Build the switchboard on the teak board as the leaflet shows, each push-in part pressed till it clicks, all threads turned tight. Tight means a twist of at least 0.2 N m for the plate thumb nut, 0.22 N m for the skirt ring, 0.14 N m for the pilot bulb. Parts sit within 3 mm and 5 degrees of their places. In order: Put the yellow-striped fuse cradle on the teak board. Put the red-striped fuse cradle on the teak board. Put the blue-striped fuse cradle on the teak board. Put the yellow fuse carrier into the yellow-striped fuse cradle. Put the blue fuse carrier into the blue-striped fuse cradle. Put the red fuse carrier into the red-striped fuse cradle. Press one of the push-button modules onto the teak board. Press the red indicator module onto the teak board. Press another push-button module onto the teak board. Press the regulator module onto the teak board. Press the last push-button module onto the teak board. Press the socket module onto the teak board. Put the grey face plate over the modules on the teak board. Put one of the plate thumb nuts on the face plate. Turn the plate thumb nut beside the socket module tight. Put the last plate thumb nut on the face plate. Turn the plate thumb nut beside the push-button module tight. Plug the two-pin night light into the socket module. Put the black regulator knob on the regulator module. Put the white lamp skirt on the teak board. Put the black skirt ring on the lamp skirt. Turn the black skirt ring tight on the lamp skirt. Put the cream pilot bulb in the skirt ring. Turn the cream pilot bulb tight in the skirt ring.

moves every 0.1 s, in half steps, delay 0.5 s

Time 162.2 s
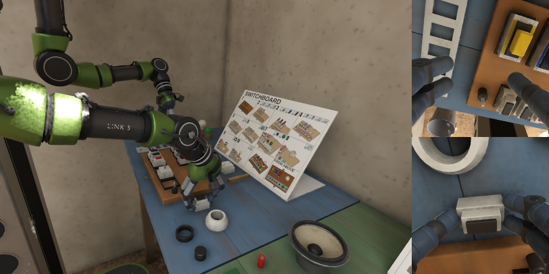C521 R501594371495599511408499461039t500473645i512528647m488528647e426506308 L463571460500600500561500421051t500535645i512467647m488467647e388512417

R499468502
R495446506
R487428514
R472418531500498500500
R456414550
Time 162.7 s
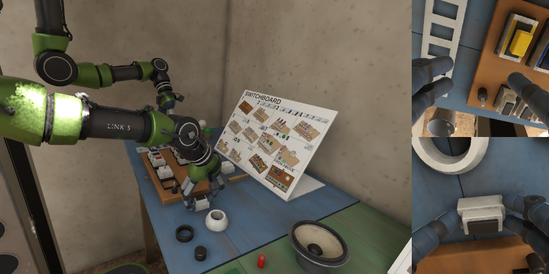C521 R501594371495599511408499461038t500474644i512528647m488528646e426506308 L463571460500600500561500421051t500535645i512467647m488467647e388512417

R439426570499496502500
R426442584
R419460594499496502500
R414476598499496502500
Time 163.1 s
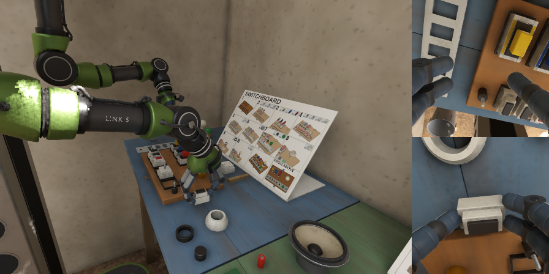C521 R501588372495599511408499461037t500474644i512528647m488528646e425505306 L463571460500600500561500421051t500535645i512467647m488467647e388512417

R413488600500496504500
R411500601500496504500
R413514598500496504500
R417530593499494502500
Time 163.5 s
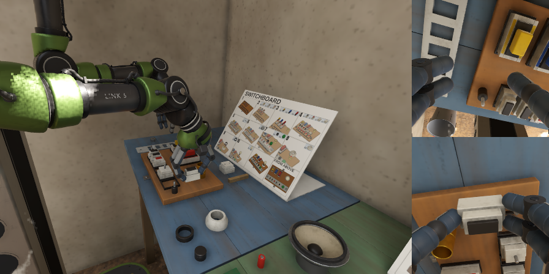C521 R493575381494599510409499459037t500474644i512528647m488528646e432504298 L463571460500600500561500421051t500535645i512467647m488467647e388512417

R431548573
R450560553499496502500
R470560530
R487550514
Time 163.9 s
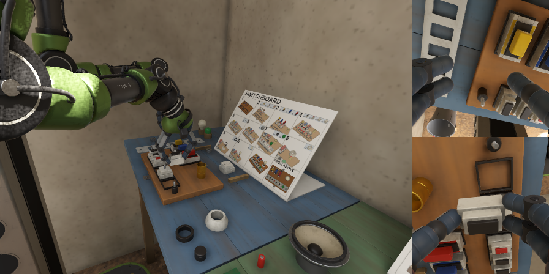C521 R479573397493599510410498457037t500474644i512528647m488528646e447508301 L463571460500600500561500421051t500535645i512467647m488467647e388512417

R495532502
hold
Rt500527490m500474491
hold
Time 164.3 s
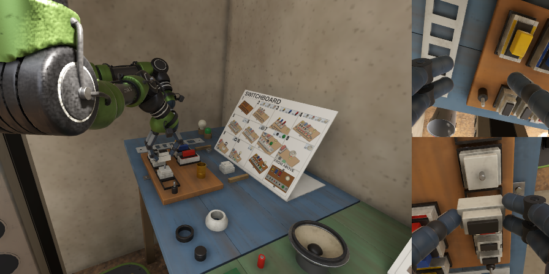C521 R468579411493599509411497455037t500474644i512528647m488528646e454511312 L463571460500600500561500421051t500535645i512467647m488467647e388512417

hold
R497500501
R496500503
R496502503500498500500
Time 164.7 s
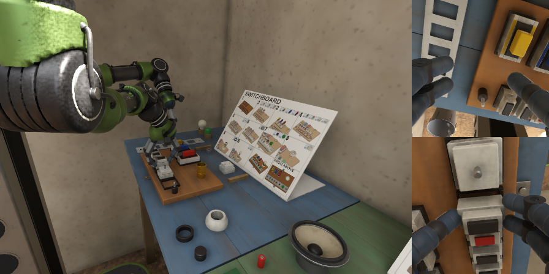C521 R466586412492599509411497455037t500474644i512528647m488528646e454511315 L463571460500600500561500421051t500535645i512467647m488467647e388512417

R496506503
R497510501
R498512499
R499514497
R499514497
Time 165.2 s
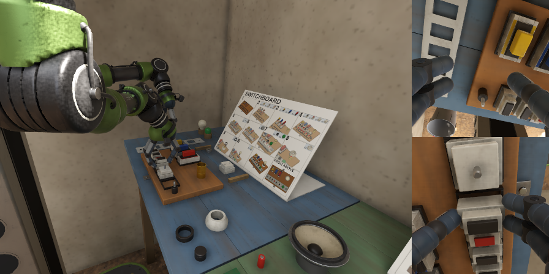C521 R466586413492599509411497455038t500474644i512528646m488528646e454511315 L463571460500600500561500421051t500535645i512467647m488467647e388512417

R498514499
R498516499
R498520499
R500524500
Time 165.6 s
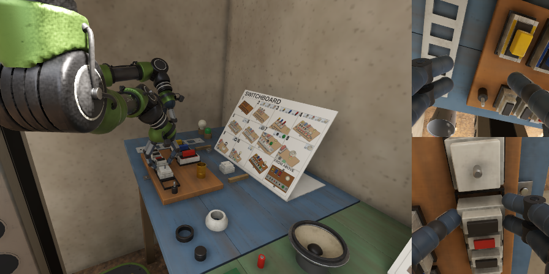C521 R466588413492599509411496454037t500474644i512528646m488528646e454512316 L463571460500600500561500421051t500535645i512467647m488467647e388512417

R500522500
hold
R498516499t500528488i500475492m500476492
hold
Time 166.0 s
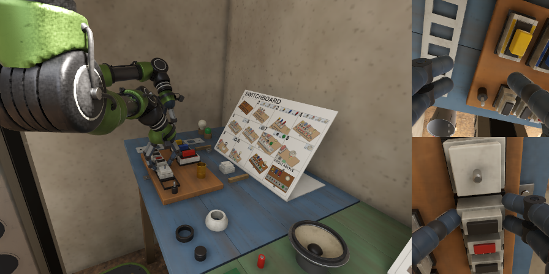C521 R466589413492599509411497454037t500474644i512528646m488528646e454512316 L463571460500600500561500421051t500535645i512467647m488467647e388512417

hold
hold
R498506499
R498500499498500499500t500521493i500481495m500481495
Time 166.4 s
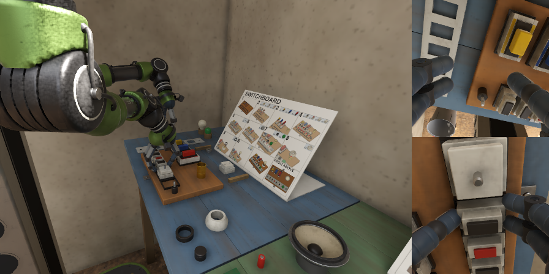C521 R466590413492599509411497454037t500474644i512528646m488528646e454512317 L463571460500600500561500421051t500535645i512467647m488467647e388512417

R498500499t500507498i500493499m500493499
Rt500499500i500501500m500501500
Rt500498500i500502500m500502500
Rt500498500i500503500m500503500
R498500499t500497500i500503500m500503500
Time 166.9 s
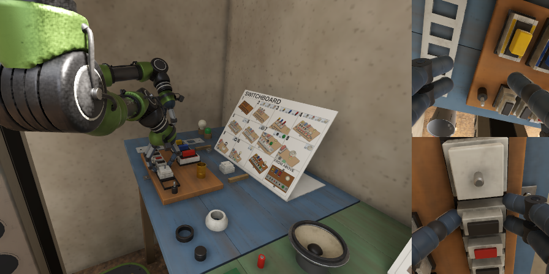C521 R466590413491599509411496454037t500474643i512529646m488528646e454512317 L463571460500600500561500421051t500535645i512467647m488467647e388512417

hold
hold
Rt500497501i500501500
R499486497t500497501i500501500m500501500
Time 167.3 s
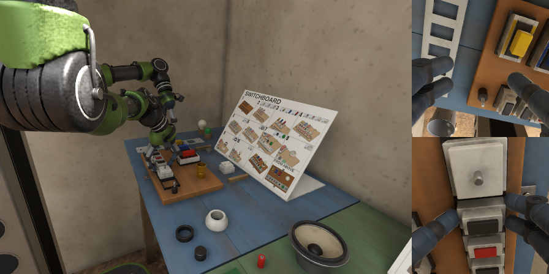C521 R466590413491599508411496454042t500472644i512531646m488530646e454512317 L463571460500600500561500421051t500535645i512467647m488467647e388512417

R499474497t500496501
R498460499
R503456499t500498501
R518454504
R539456508498500499500t500498500i500503500m500503500
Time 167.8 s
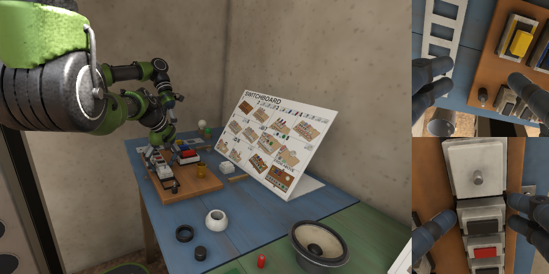C521 R466590413492599508411496454048t500468644i512533646m488533646e454512317 L463571460500600500561500421051t500535645i512467647m488467647e388512417

R571468514497500496500t500498500
R598480519495502496500
R618494522494502495500
R628504525495502493500
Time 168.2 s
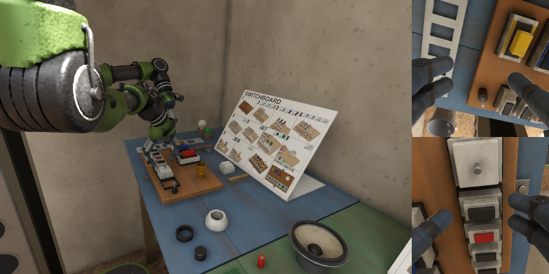C521 R466584413492599508411496454052t500465645i512534646m488534646e454511316 L463571460500600500561500421051t500535645i512467647m488467647e388512417

R631510524495500493500
R633514524495500493500
R631516524495500493500
R628518525495502493500
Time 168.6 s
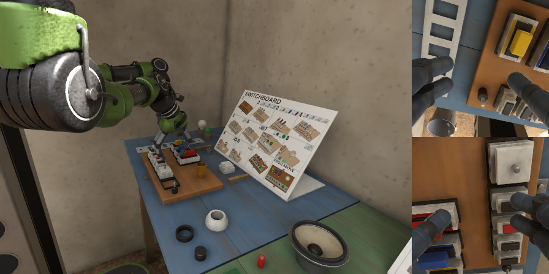C521 R477579415493600507411497454056t500463645i512536646m488536646e452512318 L463571460500600500561500421051t500535645i512467647m488467647e388512417

R618518522495502493500
R607518519
R582518513498500495500
R558518508
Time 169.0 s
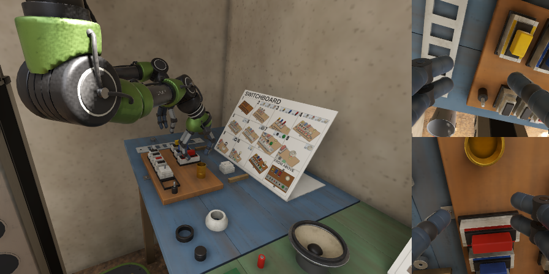C521 R499581419495600503411497455057t500463645i512536646m488536646e453513328 L463571460500600500561500421051t500535645i512467647m488467647e388512417

R531512504499500497500
R514506503499500497500
hold
hold
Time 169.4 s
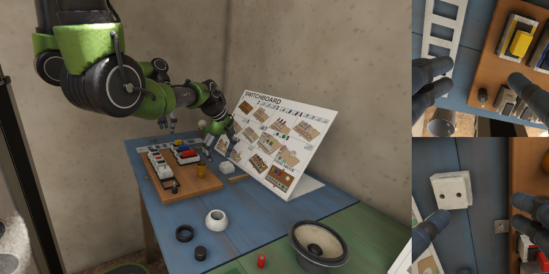C521 R518584423498600500410498456057t500463645i512536646m488536646e459512340 L463571460500600500561500421051t500535645i512467647m488467647e388512417

hold
R501518498
R502536496
R502548496
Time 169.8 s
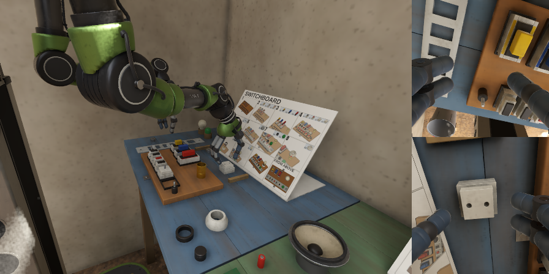C521 R524586424499600500410499455057t500463645i512536646m488536646e463511345 L463571460500600500561500421051t500535645i512467647m488467647e387512417

R502546496
R499532497
hold
hold
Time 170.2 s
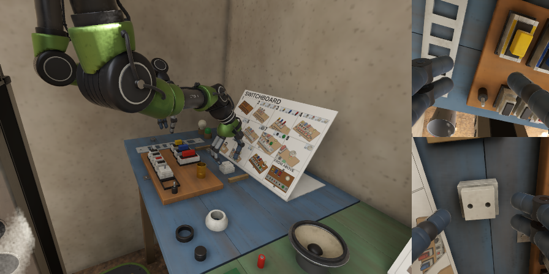C521 R524588424500600499410499455057t500463645i512536646m488536646e463511345 L463571460500600500561500421051t500535645i512467647m488467647e387512417

Rt500504500i500496500m500496500
Rt500512500i500488500m500488500
hold
Rt500503500i500498500m500498500
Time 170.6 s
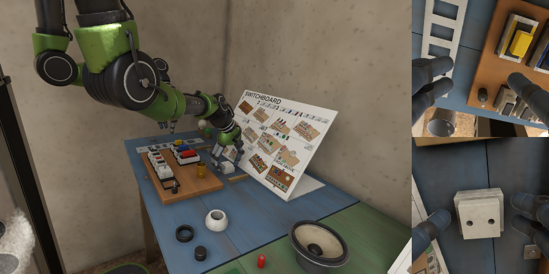C521 R524595424499600499410499455057t500463645i512536646m488536646e464511347 L463571460500600500561500421051t500535645i512467647m488467647e388512417

Rt500512496i500492498m500492498
Rt500523491i500483495m500483495
Rt500530487i500476492m500476492
Rt500527489
